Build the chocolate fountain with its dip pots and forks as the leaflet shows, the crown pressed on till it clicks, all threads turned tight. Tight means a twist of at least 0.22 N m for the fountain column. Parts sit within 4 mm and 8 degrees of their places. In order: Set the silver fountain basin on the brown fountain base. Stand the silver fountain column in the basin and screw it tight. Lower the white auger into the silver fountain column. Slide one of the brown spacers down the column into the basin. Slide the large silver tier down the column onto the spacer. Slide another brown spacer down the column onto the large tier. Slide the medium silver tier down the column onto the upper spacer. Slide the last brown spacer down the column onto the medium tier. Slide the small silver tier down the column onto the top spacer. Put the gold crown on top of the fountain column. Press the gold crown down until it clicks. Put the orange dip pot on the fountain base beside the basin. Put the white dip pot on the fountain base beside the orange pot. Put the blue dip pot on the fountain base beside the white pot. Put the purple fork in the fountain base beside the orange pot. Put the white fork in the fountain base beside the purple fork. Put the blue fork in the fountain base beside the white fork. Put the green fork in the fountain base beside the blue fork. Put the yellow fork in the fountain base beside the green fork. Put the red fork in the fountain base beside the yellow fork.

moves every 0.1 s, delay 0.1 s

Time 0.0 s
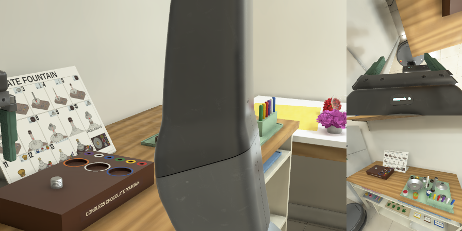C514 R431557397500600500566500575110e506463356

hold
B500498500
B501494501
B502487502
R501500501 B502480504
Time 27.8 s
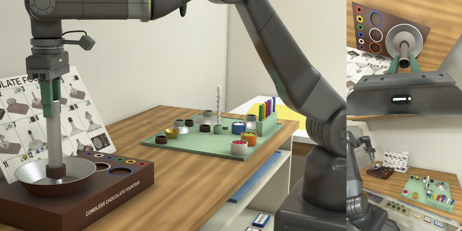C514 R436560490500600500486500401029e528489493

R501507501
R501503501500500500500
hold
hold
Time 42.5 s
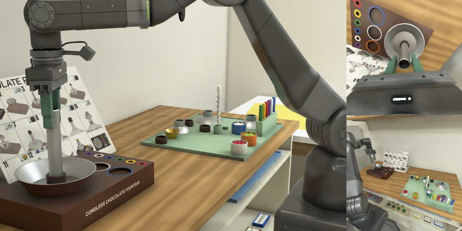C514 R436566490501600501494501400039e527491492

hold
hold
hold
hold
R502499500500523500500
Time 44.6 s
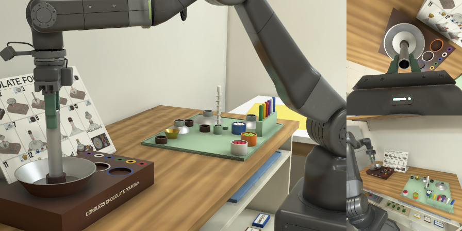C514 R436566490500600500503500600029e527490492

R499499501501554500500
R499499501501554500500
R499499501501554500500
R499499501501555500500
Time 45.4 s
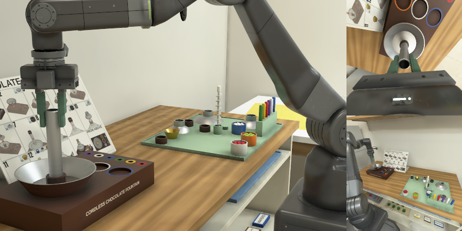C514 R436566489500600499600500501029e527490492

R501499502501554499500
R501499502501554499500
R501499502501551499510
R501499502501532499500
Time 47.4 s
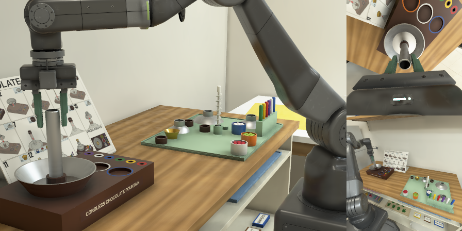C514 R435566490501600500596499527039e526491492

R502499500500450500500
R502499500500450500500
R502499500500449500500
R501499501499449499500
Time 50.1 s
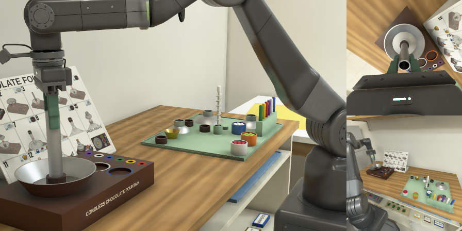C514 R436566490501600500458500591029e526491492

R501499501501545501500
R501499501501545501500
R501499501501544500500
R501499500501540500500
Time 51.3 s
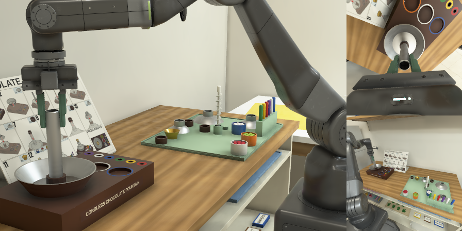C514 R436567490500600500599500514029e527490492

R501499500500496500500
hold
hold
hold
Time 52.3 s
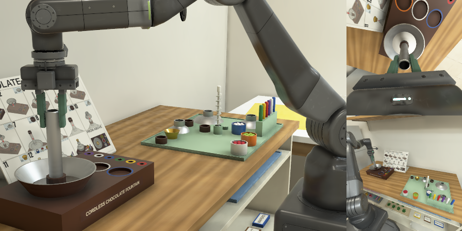C514 R436567490500600500600500501030e527490493

R501499500
hold
R501499500500501500520
hold
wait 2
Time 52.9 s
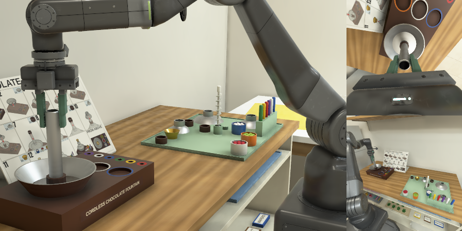C514 R436567490500600500600500500042e527490493

hold
hold
R502491501500501500500
R502481501501502500500
R502472501
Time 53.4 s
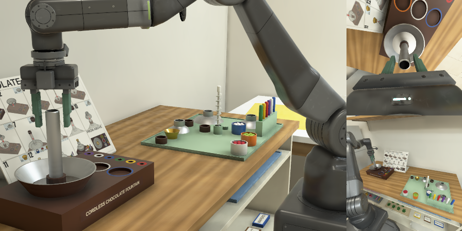C514 R436566490500600500600500499049e527490493

R504469502
R510474514501498501500
R519483527501496501500
R528490541502494500500
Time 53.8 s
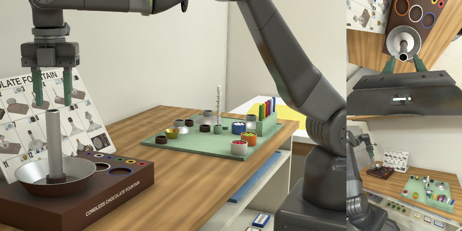C514 R437555491500600501600500498049e530487494

R533494550503492500500
R536497554504490500500
R537499554505489500497
R536500554505488501500
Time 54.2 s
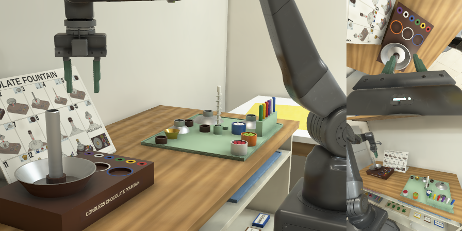C514 R449551509499600504600501508049e543478502

R536501554505487501500
R536501554505487501500
R536502554505487501500
R536502554506486502490
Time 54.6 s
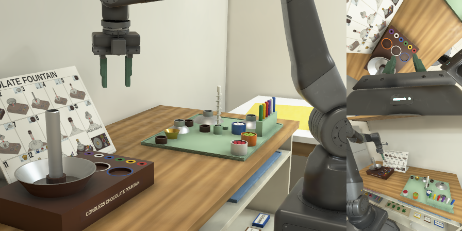C514 R467552536496599512596501529046e557471509

R536502554506485503486
R535502553506485503500
R535503553505485503500
R535503553505485503500
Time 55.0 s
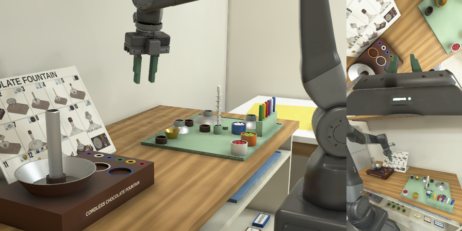C514 R483553559489598518587501550032e570466514

R535503554505485503500
R534503554505485504500
R534503553505485504497
R535503553505485504500
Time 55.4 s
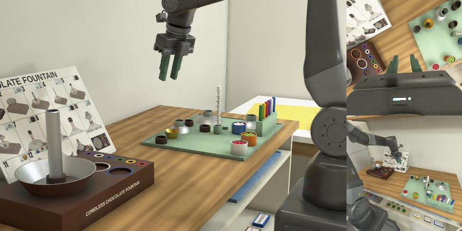C514 R499555582479596521573501569032e578465517

R534504553504486504500
R534505553503487504500
R534504553503487504500
R534505553503487504500
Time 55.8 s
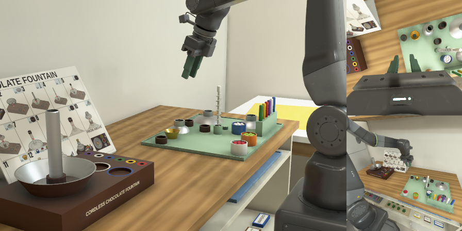C514 R514557605468593520556501583029e581465523

R534506553503488503500
R534507552503490503500
R533507550502491503500
R529508543502492503500
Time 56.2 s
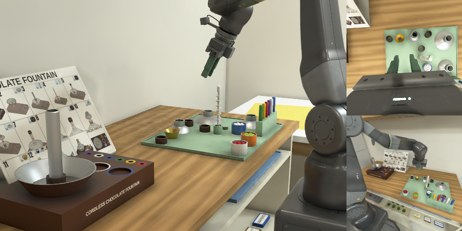C514 R528559626461590518542501591029e581468538

R523509534501494502500
R515509521501497501500
R508508510501498500500
R503504503
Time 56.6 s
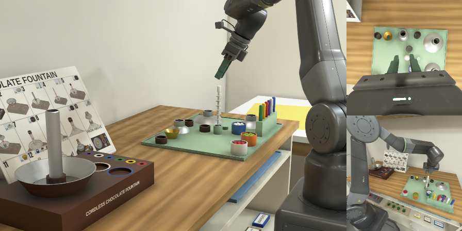C514 R540563643455588515532501595029e581473551

hold
hold
hold
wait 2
R499499497
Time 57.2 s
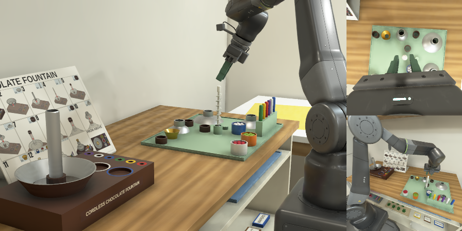C514 R541565645455588515531500595029e581474553

hold
hold
hold
R500508498
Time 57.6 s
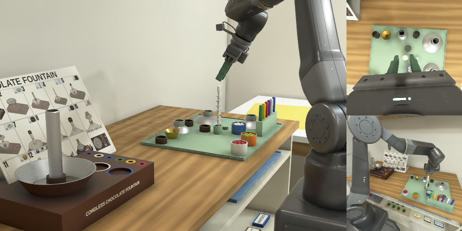C514 R541565645455588515531500595029e581474552

R500516498
R500519499
R500516499
R500509499
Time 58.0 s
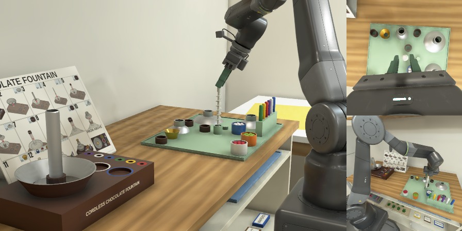C514 R541571645455588515531500595029e581475554

hold
hold
R501499498500500500478
hold
hold
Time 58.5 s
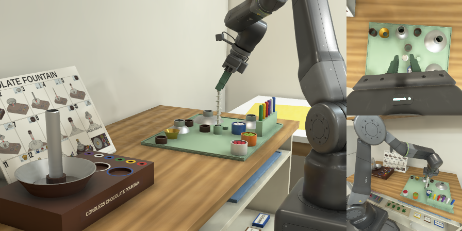C514 R541574645455588515531500595029e580476555

hold
hold
hold
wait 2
R498491500
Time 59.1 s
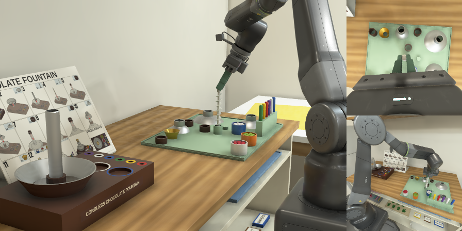C514 R541574645455588515531500595011e580476555

R497482501
R497471498
R495462493
R487460479
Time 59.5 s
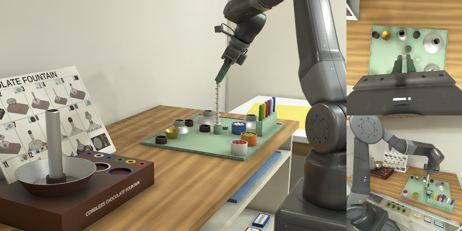C514 R539564645455588515531500595012e581474553

R478464465
R472469454
R470474450
R468478448
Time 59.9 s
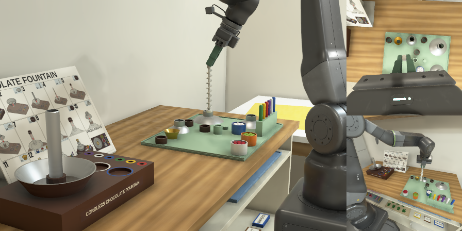C514 R529550629456588515531500595012e582468538

R468480448
R467481447
R467482447
R467483447
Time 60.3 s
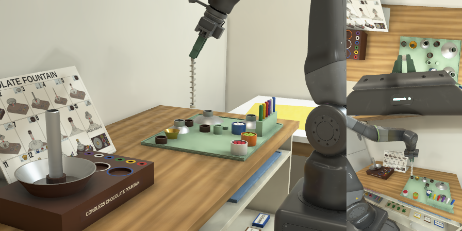C514 R516542610456588515531500595012e585464522

R467483448
R467484448
R467485447
R467485447
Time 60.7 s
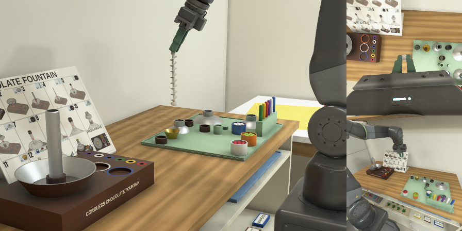C514 R499534584456588515531500595012e590463513

R466485447
R466486448
R467486448
R467486448
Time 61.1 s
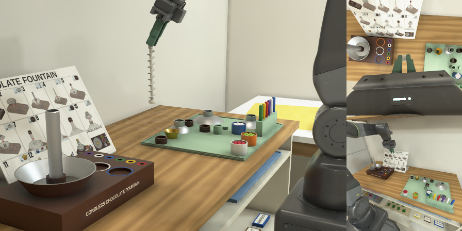C514 R485529564456588515531500595012e591463510

R467486447
R466487447
R466487448
R466488448
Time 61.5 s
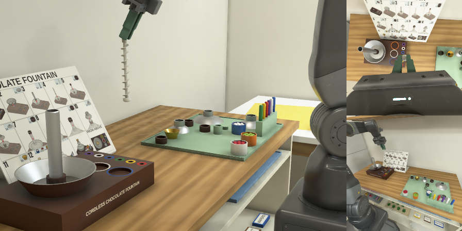C514 R468522538456588515531500595012e585463508

R467488447
R467488447
R467488448
R466490448
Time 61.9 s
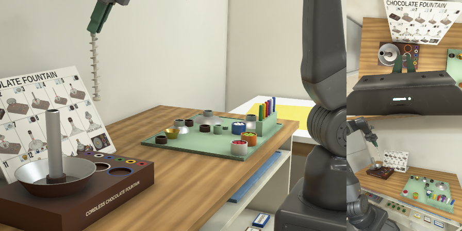C514 R452517515456588515531500595012e573466504

R468491449
R472494456
R478497465
R486501477
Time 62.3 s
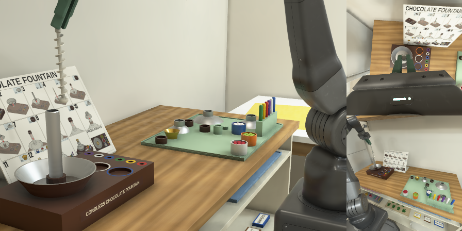C514 R438514495456588515531500595012e557471496

R493504488
R498502495
R501500499
hold
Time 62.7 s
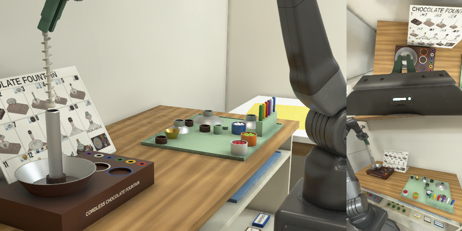C514 R435515489455588515531500595012e552474493

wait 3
R502499502
R503499503
hold
hold
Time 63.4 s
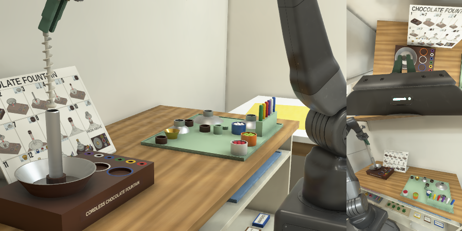C514 R435515490455588515531500595012e552474493

hold
R502503500500500501500
R504507500500500502500
R503511500
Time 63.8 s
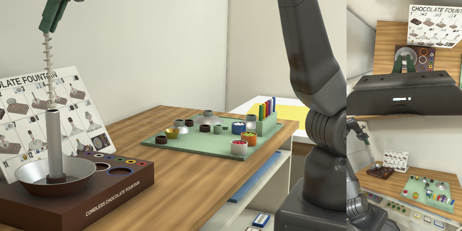C514 R435516490455588515531500595012e553473493

R502516500
R501527501
R501535501
R502539501
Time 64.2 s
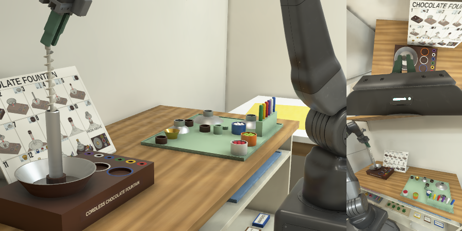C514 R436524490454588515531500595012e554473494

R502540501
R502540501
R501538501
R501532501
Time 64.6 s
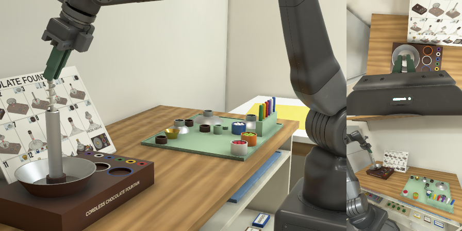C514 R436542490454588515531500595012e552474493

R502525501
R502517501
R502510500
R501504500
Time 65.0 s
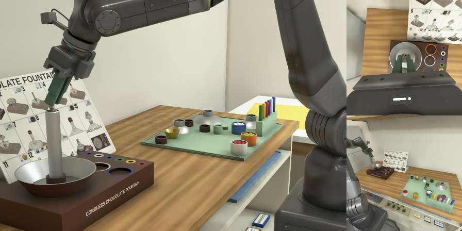C514 R436553490454588515531500595012e550475492

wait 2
R502499501
R502499501500500500518
hold
R501499500
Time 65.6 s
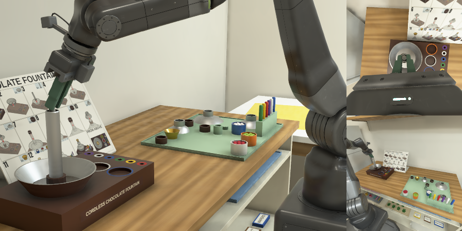C514 R436556490454588515531500595012e549475492

hold
hold
hold
R505491500
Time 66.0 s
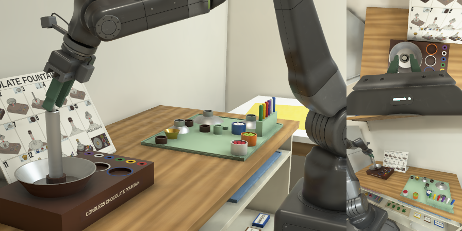C514 R436556490454588515531500595030e549475492

R510484500
R515482505499502499500
R518487514499505497500
R521497532498510494500
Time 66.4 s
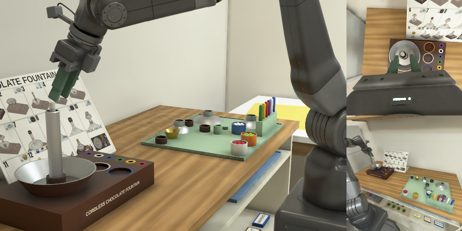C514 R440550491455588515533501594030e553473493

R524508549496514491503
R525515558494518489500
R525518559493522487509
R525521559491525486500
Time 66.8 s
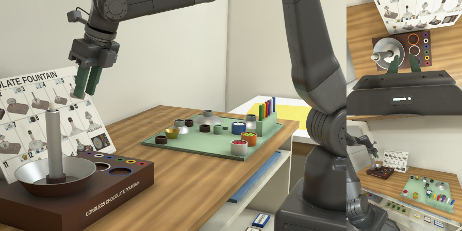C514 R451554512472595517554501584030e556471499

R524521559488527486517
R524520560486528487500
R524521559485529488507
R524521558483530490500
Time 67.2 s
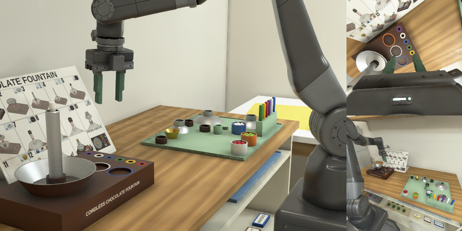C514 R461563538496600504584501555053e549474510

R522521558481530491500
R522522558481530494500
R522522558481530496500
R522521557480529499500
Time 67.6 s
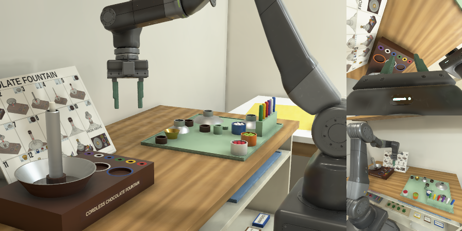C514 R471573563502597474599501511054e542480528

R521522557481528501503
R520523557482527502500
R520524557483526504500
R520524557485523506500
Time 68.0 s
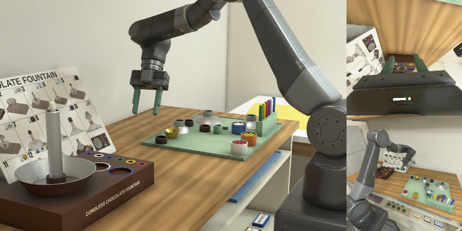C514 R481583588484585450595500469054e543488551

R519524555488520506500
R516524547491517505500
R513522537493513504500
R509517523496508503500
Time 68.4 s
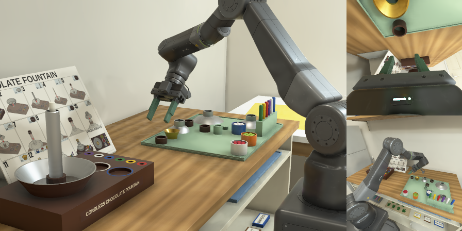C514 R489594611461573444582500443057e548499571

R504512511499504502500
R501506503
R501502499500500500500
hold
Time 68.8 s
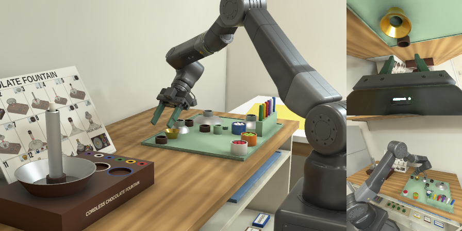C514 R491599616456571444579500438057e550504578

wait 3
R500499498
R499499497
hold
hold
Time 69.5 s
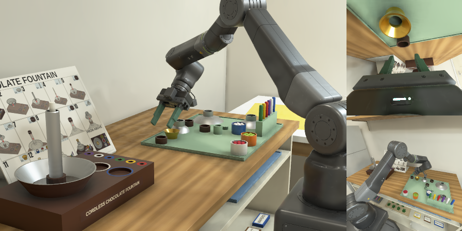C514 R490599616456571444579500439057e549504578

hold
R500504498
R500511498
R500519499
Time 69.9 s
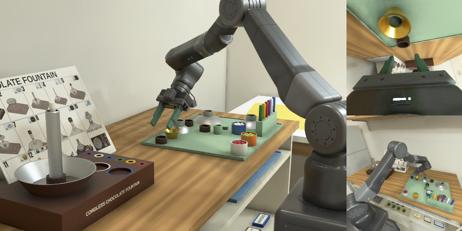C514 R490601615456571444579500439057e549505578

R501522500
R501519499
R500512499
R500505499
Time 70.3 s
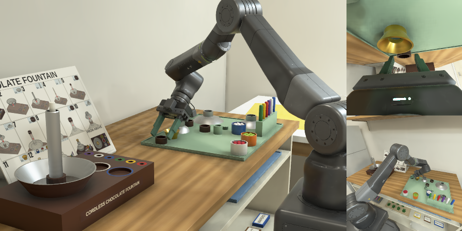C514 R490609615456570444579500439057e547509581

hold
hold
R501499498500500500477
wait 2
R500499499
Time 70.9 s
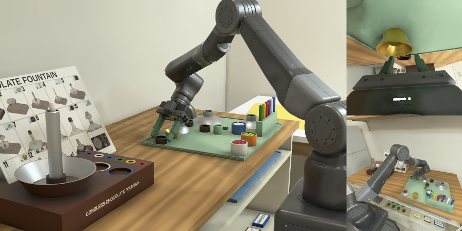C514 R490610615456570444579500439057e547510581

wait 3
R500499499500500500493
R500499499500500500504
hold
hold
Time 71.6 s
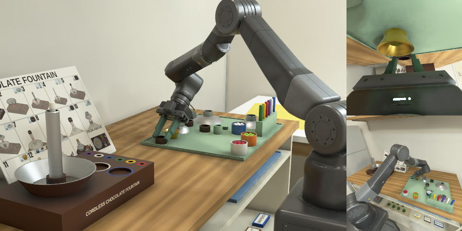C514 R490610615457570444579500439039e547510581

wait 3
R501491498
R499480495
R494468483
R488459470
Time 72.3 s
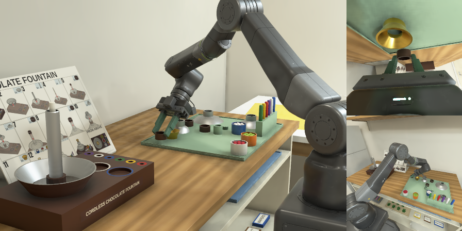C514 R490605614456570444579500438039e548508580

R484458458
R481461450
R479465447500500500500
R479467446
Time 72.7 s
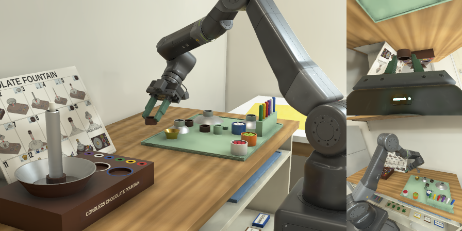C514 R481587595456571444579500438039e549494565

R479469444
R478470444
R478471444
R478472444
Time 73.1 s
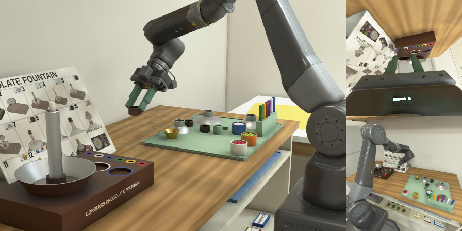C514 R471574572457571444579500438039e550482548

R478472444
R478473444
R478473443
R478474443
